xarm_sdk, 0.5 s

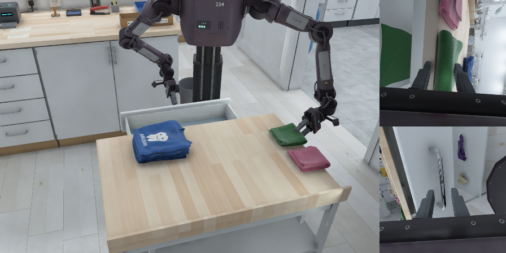R 73 -174 726, 82 28 -50, -48 -15 -86, 30. L 447 402 817, 60 -73 -32, 11 -33 94, 40. Base. Camera 1731 -52 1713, -82 -2 -56, -3 100 2
right.set_servo_cartesian([73.3, -173.6, 725.7, -120.2, 0.3, -71.5])
right.set_gripper_position(229)
left.set_servo_cartesian([447.0, 401.5, 817.4, 109.0, -6.8, 36.9])
left.set_gripper_position(309)
base.move(0.0, 0.0, 0.0)

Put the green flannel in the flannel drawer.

right.set_servo_cartesian([73.2, -173.5, 725.7, -120.2, 0.5, -71.5])
left.set_servo_cartesian([447.8, 401.5, 817.3, 109.0, -6.9, 36.9])
left.set_gripper_position(232)
base.move(0.1, 0.0, 0.0)
